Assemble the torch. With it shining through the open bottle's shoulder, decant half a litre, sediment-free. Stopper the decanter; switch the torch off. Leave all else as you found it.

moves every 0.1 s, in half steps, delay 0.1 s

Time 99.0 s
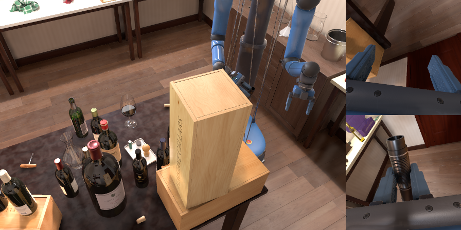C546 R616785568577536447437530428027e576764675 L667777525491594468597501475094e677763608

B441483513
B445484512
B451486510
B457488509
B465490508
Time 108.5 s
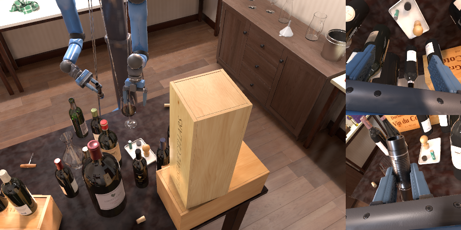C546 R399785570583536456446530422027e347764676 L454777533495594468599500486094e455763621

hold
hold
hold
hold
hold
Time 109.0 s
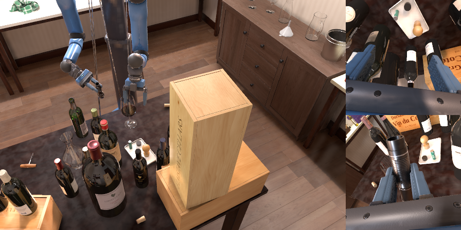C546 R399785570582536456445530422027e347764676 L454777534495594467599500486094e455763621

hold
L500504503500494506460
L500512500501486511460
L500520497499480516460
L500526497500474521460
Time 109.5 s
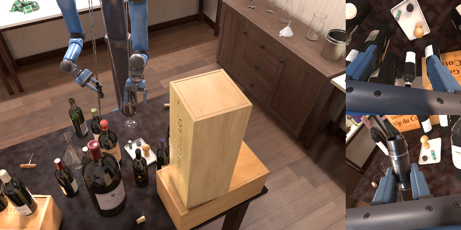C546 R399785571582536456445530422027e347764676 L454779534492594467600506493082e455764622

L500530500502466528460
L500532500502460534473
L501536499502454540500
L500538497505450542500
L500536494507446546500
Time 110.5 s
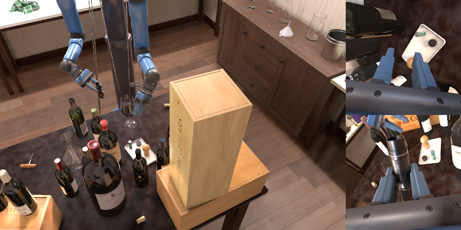C546 R399785571582536456445530422027e347764676 L454799532458579454538561570034e456765634

L497536500518448549500
L496536499521448548500
L494538500523450550500
L495540503523452550500
L496540502524456548500
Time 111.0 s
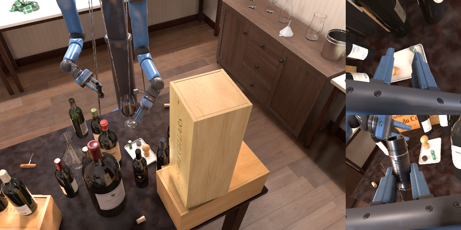C546 R399785571582536456445530422027e347764676 L453809531449566445471547583034e455766638

L496538502524460545500
L497534503522464538500
L500532503520468531500
L500526503516474525500
L499520501511480521500
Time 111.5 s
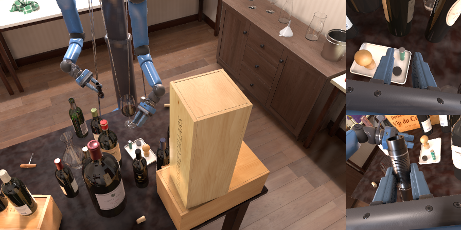C546 R399785571582536456445530422027e347764676 L452819532446558439431512572034e455766640

L499514501508486515500
L500508500506492508500
L501504501504496504500
hold
L500500500
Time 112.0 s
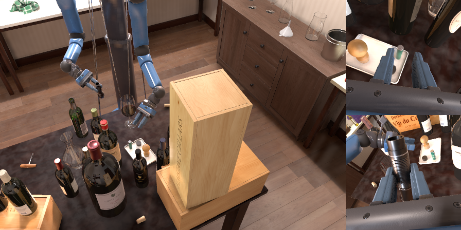C546 R399785571582536456445530422027e347764676 L452822532446556437424500565034e455766640

hold
L499502499
L493518493
L488536486500498500500
L483552477500496500500
L480562471
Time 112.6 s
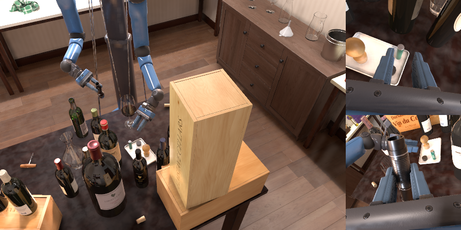C546 R399785571582536456445530422027e347764676 L450828530447556436423500564034e456766638

L479568470501498499500
L477566471501498499500
L479558473
L480550477
L483538482
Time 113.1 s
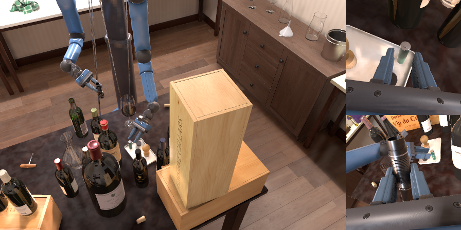C546 R399785571582536456445530422027e347764676 L444845522448556436422500563034e459764623

L486530485
L488524484
L489520485500500500467
L492512490
hold
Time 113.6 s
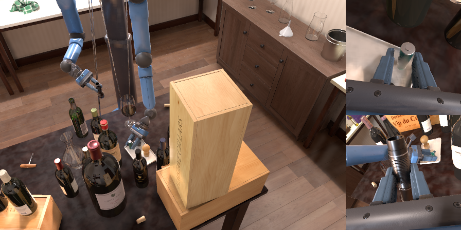C546 R399785571582536456445530422027e347764676 L440853517448556436422500563034e461758606

hold
L500498503
hold
hold
hold
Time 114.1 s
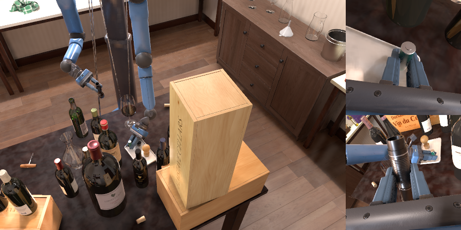C546 R399785571582536456445530422027e347764676 L440853517448556436422500563018e461758605

R501498499 L500496500
R509486484496500499500 L500478500
R517474469493502499500 L500456500
R526462456491502498500 L500436503
R535450443488502495500 L500420503
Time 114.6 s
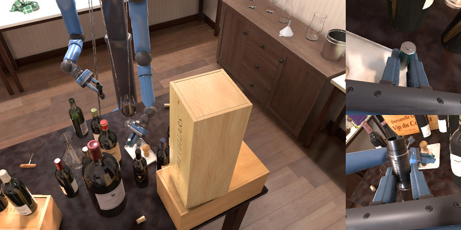C546 R402782566582533454445527421027e347764673 L440846517448557436422500563018e460761613

R546444428487504494500 L503408497494500497500
R555442421487504494500 L507400490490502493500
R566446420490502491500 L516398482481506488500
R572456422495502490500 L527400470468510482500
R573468434498502493500 L534396466458514475500
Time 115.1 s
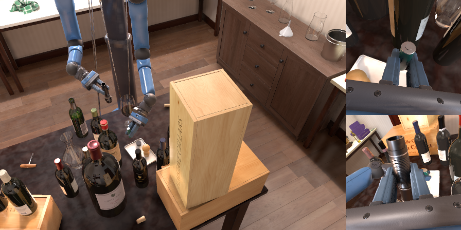C546 R419766543583522449445523420027e350765649 L444818514451552430426517565018e457765630

R567482450501502493500 L536388465453516469500
R562496461505500494500 L539384468453514463500
R558506469507500495500 L538382472453514460500
R566518471510500498500 L537382474451514456500
R582534471517498499500 L537382477451514453500
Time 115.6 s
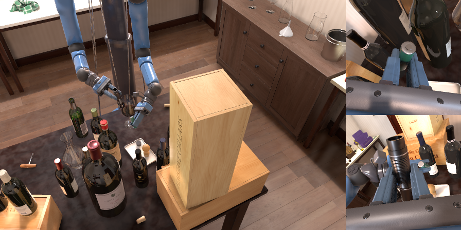C546 R435765533584519450446529421027e356763637 L454789506455536418448563557018e457765631

R586544475520498499500 L534388480452516449500
R580548483518500500500 L530396484450516445500
R562544491516500503500 L522410490453516442500
R540532498511500502500 L514424496457516440500
R520518502507500501500 L504440501458518439500
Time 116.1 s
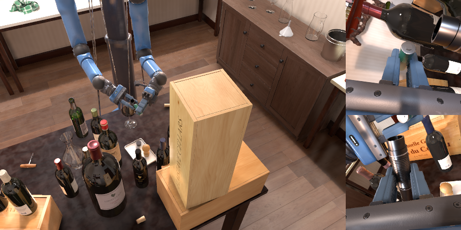C546 R457777527585528454447541426027e367757623 L462759502457520412505598520018e460764627

L492456506460520437500
R499502501 L488472508464518441500
L484482509466518445500
L482490508470518452500
L481492507475516459500
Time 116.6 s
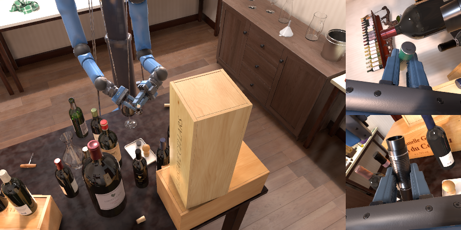C546 R458778527585529455447542426027e368756623 L459752504451515414552584486018e460764626

L483492507478512467500
L486492506483510474500
L488494505486508480500
L488492505486508480500
L486490506483510477500
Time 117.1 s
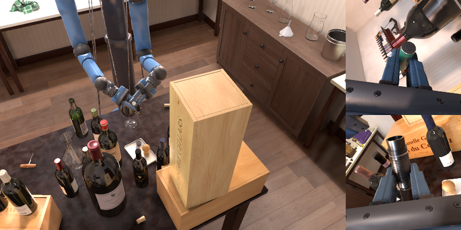C546 R458778527585529455447542426027e368756623 L455750505447515417570563466018e460764626

L485486505479512470500
L485484505477512469500
L485484505477510471500
L486494509480508477500
L491510516485506484500
